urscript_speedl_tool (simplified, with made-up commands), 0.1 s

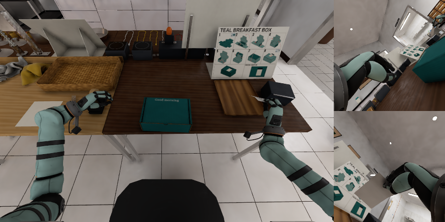R 425 405 332, 23 24 94, 6 -97 23, 0, tips 14 35 103, 18 41 104, 4 41 105. L -255 419 350, 59 64 49, -49 77 -41, 5, tips 13 -31 105, 18 -48 105, 3 -48 105. Base. Head 0 47. Camera 1352, 0 82 57, 100 0 0

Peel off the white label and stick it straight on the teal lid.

right: speedl(in_tool([0.227, -0.023, -0.059, -0.04, 0.08, -0.06]), a=5)
right: rq_move(255)
right: set_thumb([0.000, 0.000, 0.000])
right: set_index([0.000, 0.000, 0.000])
right: set_middle([0.000, 0.000, 0.000])
left: speedl(in_tool([0.000, 0.000, 0.000, 0.00, 0.00, 0.00]), a=5)
left: rq_move(240)
left: set_thumb([0.000, 0.000, 0.000])
left: set_index([0.000, 0.000, 0.000])
left: set_middle([0.000, 0.000, 0.000])
set_base([0.000, 0.000, 0.00])
set_head([0.00, 0.00])
